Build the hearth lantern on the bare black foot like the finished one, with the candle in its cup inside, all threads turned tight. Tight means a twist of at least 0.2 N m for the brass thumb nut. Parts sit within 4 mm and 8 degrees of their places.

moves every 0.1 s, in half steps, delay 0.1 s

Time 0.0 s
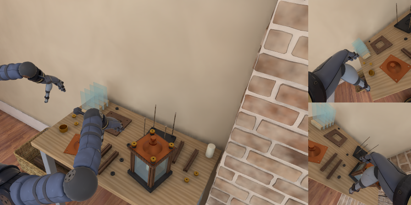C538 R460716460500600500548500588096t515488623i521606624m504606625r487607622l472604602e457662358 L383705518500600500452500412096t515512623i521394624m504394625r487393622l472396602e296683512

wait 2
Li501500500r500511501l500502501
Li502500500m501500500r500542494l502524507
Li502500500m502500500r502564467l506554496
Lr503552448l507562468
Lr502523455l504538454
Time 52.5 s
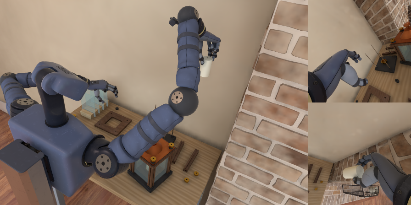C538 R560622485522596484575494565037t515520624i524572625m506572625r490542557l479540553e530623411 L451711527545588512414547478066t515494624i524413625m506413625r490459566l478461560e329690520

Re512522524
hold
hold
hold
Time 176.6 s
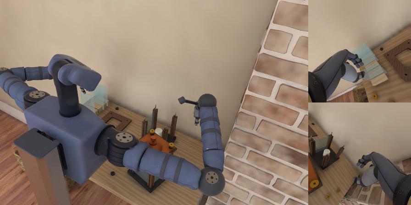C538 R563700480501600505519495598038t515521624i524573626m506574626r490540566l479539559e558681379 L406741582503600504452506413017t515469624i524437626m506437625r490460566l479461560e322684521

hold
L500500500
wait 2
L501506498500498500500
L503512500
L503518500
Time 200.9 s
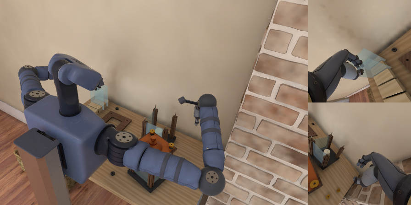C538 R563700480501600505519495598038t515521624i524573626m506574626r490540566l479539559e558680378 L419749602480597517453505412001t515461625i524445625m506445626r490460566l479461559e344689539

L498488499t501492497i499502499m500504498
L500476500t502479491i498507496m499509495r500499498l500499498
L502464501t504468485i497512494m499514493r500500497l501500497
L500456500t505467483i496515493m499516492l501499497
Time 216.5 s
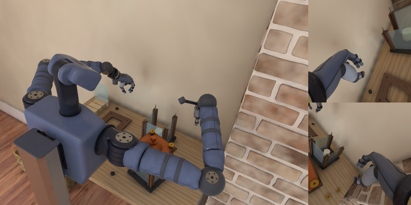C538 R563700480501600505519495598038t515521624i524573626m506574626r490540566l479539559e558680378 L468729576505599513410511457017t515469624i523437625m506437625r490460566l479461560e362682546

L416502573493466500500
L415506571494466501500
L418512571496468499500
L419518569494468498500e470502487
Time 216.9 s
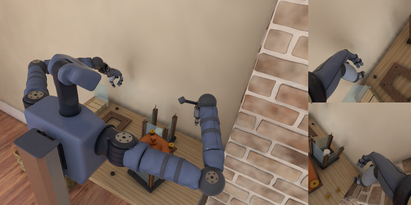C538 R563700480501600505519494598038t515521624i524573626m506574626r490540566l479539559e558680379 L449730592503600509424508435017t515469624i523437625m506437625r490460566l479461560e353683543

L419528569493466500500e474500488
L421536566494468501500
L429536559496472499500
L439530552496474499500
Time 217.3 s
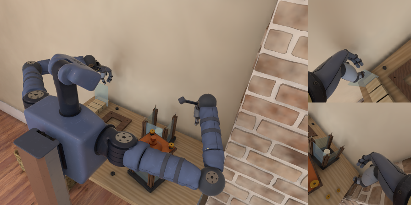C538 R563700480501600505519495598038t515521624i524573626m506574626r490540566l479539559e558680378 L432737606502600505442505419017t515469624i523437625m506437625r490460566l479461560e348685541

L458520536497482500500
L475512521499490502500
L488504509500494500500
hold
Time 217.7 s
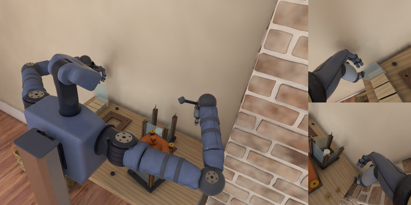C538 R563700480501600505519495598038t515521624i524573626m506574626r490540566l479539559e558680378 L423741613501600503452503412017t515469624i523437625m506437625r490460566l479461560e348686541

hold
hold
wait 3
L503506500
L503512500
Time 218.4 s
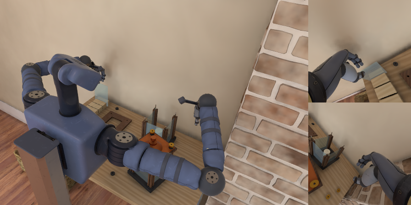C538 R563700480501600505519495598038t515521624i524573626m506574626r490540566l479539559e558680378 L423741613502600503453503412017t515469624i523437625m506437625r490460566l479461560e348686541

L503520500
L503524500500502500500
L501526498
L500524500
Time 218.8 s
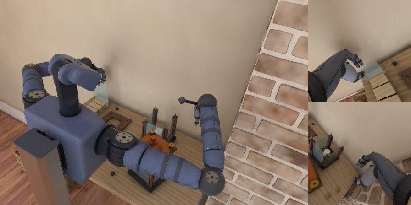C538 R563700480501600505519495598038t515521624i524573626m506574626r490540566l479539559e558680378 L424745613502600503452503412017t515469624i523437625m506437625r490460566l479461560e349687541

L500520500
L500514500
hold
L498502499
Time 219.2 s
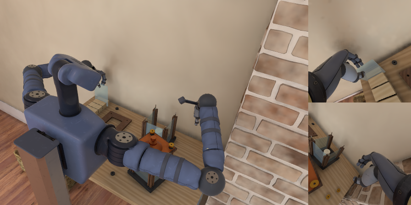C538 R563700480501600505519495598038t515521624i524573626m506574626r490540566l479539559e558680378 L424749613502600503452503412017t515469624i523437625m506437625r490460566l479461560e349689541

hold
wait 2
Lt500496500i500504500m500505500
hold
Lt500496500i500505500m500505500
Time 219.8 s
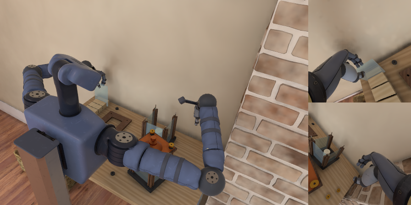C538 R563700480501600505519495598038t515521624i524573626m506574626r490540566l479539559e558680378 L424749613502600503452503412013t515468624i523439625m506439625r490460566l479461560e349689541

Lt500496500i500505500m500505500
Lt500496500i500505500m500505500
Lt500496500i500505500m500505500
Lt500496500i500505500m500505500
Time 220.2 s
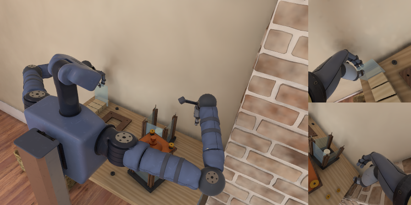C538 R563700480501600505519495598038t515521624i524573626m506574626r490540566l479539559e558680378 L424749613502600503452503412004t515463624i523444625m506445625r490460566l479461560e349689541

Lt500499500i500502500m500501500
Lt501487495i499505497m500505496r500500499l500500499
Lt503475489i497510495m499510493r500500497l500500497
Lt504468483i496514493m499515491
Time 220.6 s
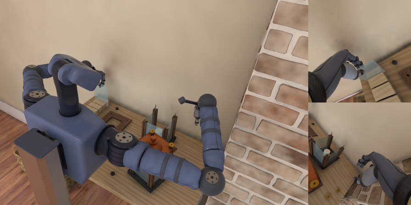C538 R563700480501600505519495598038t515521624i524573626m506574626r490540566l479539559e558680378 L424749613502600503452503412000t515462625i524447625m506447625r490460566l479461560e349689541

Lt504470484i497515493r500500497l501500497
L500494500t505471485i498516493m499516491r500500497l501499498
L500486500m501516491l501499498
L500472500i493514494r500500497l500500498e499482502
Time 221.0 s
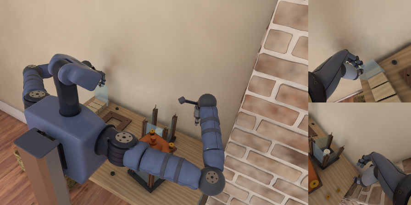C538 R563700480501600505519495598038t515521624i524573626m506574626r490540566l479539559e558680378 L424749613502600503452503412000t515460624i527448625m505448625r490460562l479460556e349689541

L501462498t502469484m498514492l500500498
L500456500i493513493r500499497l500500498
L500456500
L500460500i498515493r500499498l500499498
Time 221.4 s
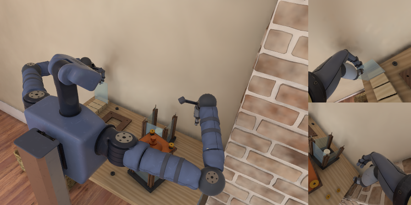C538 R563700480501600505519495598038t515521624i524573626m506574626r490540566l479539559e558680379 L424741613502600503452503412000t515460624i523448625m508448625r490459559l479460553e348685541

L500470500
L500482500i495514493r499499498
hold
hold
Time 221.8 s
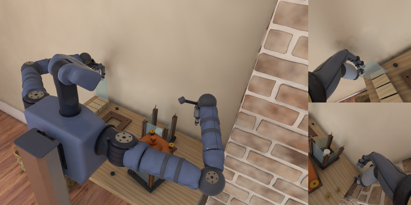C538 R563700480501600505519495598038t515521624i524573626m506574626r490540566l479539559e558680379 L424736613502600503452503412000t516460624i527450624m508447625r490458557l478459552e348684541

L501498498t504469484i494512494r500498499l500499499
hold
Ll501502502
hold
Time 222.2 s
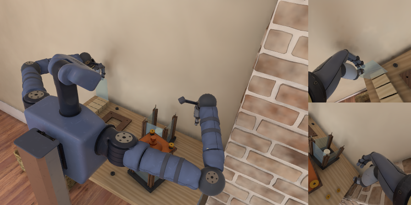C538 R563700480501600505519495598038t515521624i524573626m506574626r490540566l479539559e558680379 L424736613502600503452503412000t516460624i526449624m508447625r490457556l478458551e348684541

hold
Ll502502502
hold
hold
hold
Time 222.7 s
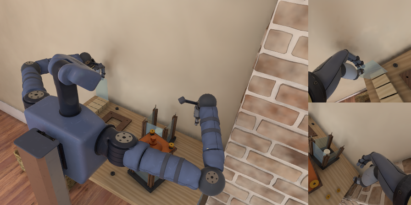C538 R563700480501600505519495598038t515521624i524573626m506574626r490540566l479539559e558680379 L424736613502600503452503412000t516460624i526449624m508447625r490457556l480462554e348684541

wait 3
L506492495
L517484487502498501500
L535468476
L549456467
L561444458500498500500
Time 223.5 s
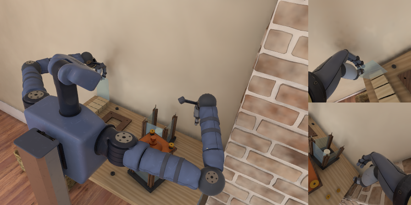C538 R563700480501600505519495598038t515521624i524573626m506574626r490540566l479539559e558680379 L428732611501600504453504412000t516460624i526449624m508447625r490457556l480462554e349683542

L567438453502496501500
L571436451e541470515
L571436451502498501500e548464516
L571434451
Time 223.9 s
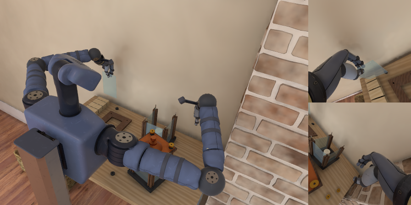C538 R563700480501600505519495598038t515521624i524573626m506574626r490540566l479539559e558680378 L444718600501600505455505411000t516460624i526449624m508447625r490457556l480462554e359676545

L572436449500498500500
L572436449502496501500
L571436451
L573434452502498501500
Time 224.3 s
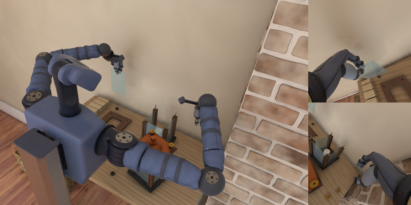C538 R563700480501600505519495598038t515521624i524573626m506574626r490540566l479539559e558680379 L460704589500600506457505410000t516460624i526449624m508447625r490457556l480462554e372669548

L571438451e570456500
L574444447500498500500
L576454447501496498500
L580470445503496500500
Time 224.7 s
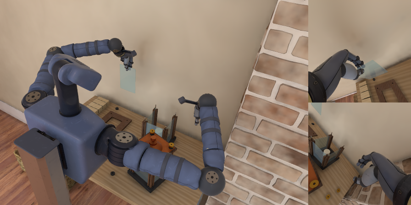C538 R563700480501600505519495598038t515521624i524573626m506574626r490540566l479539559e558680379 L474693579499600506458505410000t516460624i526449624m508447625r490457556l480462554e384663547

L583484442
L587492440502498501500e585478479
L587496440e589482474
L588498438502498501500e591488468
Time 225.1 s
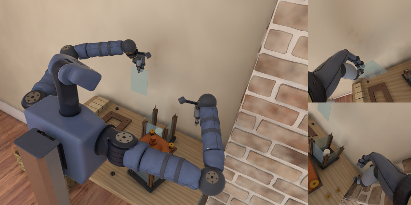C538 R563700480501600505519495598038t515521624i524573626m506574626r490540566l479539559e558680378 L492688567499600508460507409000t516460624i526449624m508447625r490457556l480462554e403658544

L588500438503496500500e591490461
L588500438e592492453
L587500440502498501500e589496447
L583502442502498501500e586498441
